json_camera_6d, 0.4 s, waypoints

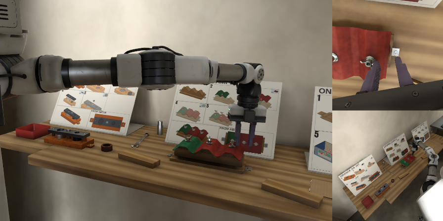R 255 103 950, -4 97 22, 100 5 -4, 30. Base. Camera 396, 3 -97 -22
{"arm": {"position": [0.255, 0.103, 0.950], "rotation": [0.050, -0.220, 0.974, 0.998, 0.047, -0.041], "gripper": 0.030}, "base": [0.000, 0.000, 0.000]}

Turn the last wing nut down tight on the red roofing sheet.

{"arm": {"position": [0.223, 0.100, 0.955], "rotation": [-0.072, -0.226, 0.972, 0.997, 0.014, 0.077], "gripper": 0.030}, "base": [0.000, 0.000, 0.000]}
